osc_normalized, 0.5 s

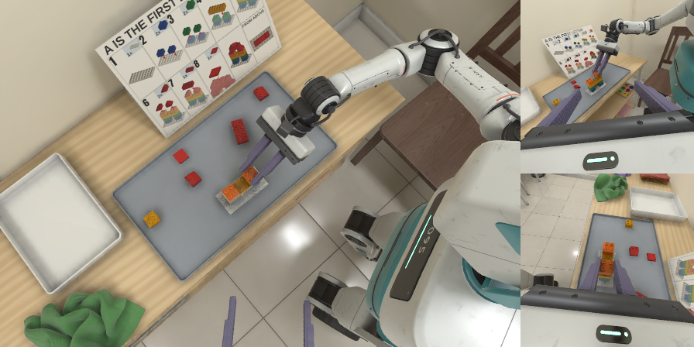R 483 -8 111, 25 67 -70, 94 -35 0, 30. L 303 221 243, 41 -82 -41, -89 -46 2, 128. Camera 357 168 1029, 11 -20 -97, -86 -50 0

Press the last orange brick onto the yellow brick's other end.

[-0.002, -0.003, -0.083, 0.000, 0.000, 0.000, 0.68, 0.000, 0.000, 0.000, 0.000, 0.000, 0.000, -1.00]
